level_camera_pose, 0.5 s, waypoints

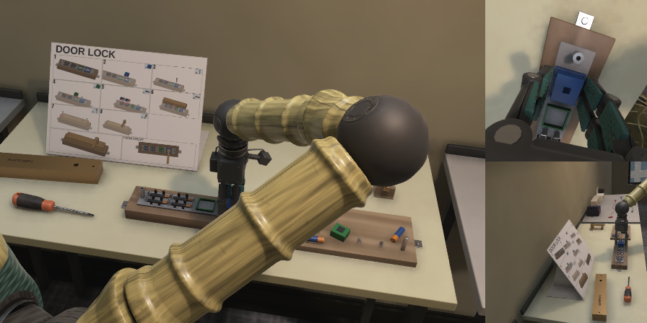R 13 847 928, 1 100 0, -15 1 -99, 46. Base. Camera 910, 3 62 79, 100 -5 0
R503712482501600500485501401046 B500500500

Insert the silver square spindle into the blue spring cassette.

R512703480500600501485501401026
